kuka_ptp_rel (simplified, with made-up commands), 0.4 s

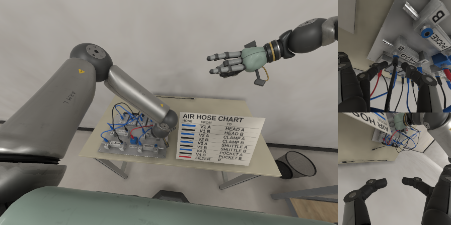R joints 119 62 -99 106 -48 37 39, 560 -147 1313, 20 76 -62, -56 61 57, 30, tips 0 -25 129, 23 103 129, 0 23 131, -23 103 129. L joints 103 6 -130 117 -70 -27 141, 492 111 947, 46 20 -86, -50 86 -6, 29, tips 0 24 145, 23 -101 131, 0 -23 147, -23 -102 129. Torso joints 831. Base. Head 6 49. Camera 133 6 1555, 65 7 -76, 10 -99 0

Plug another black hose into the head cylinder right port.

R: PTP_REL {A1 -0.01, A2 -0.05, A3 0.00, A4 -0.03, A5 0.01, A6 -0.01, A7 0.01}
L: PTP_REL {A1 0.28, A2 -0.42, A3 0.52, A4 0.79, A5 -0.83, A6 0.34, A7 1.24}
L: GRIP(29.6)
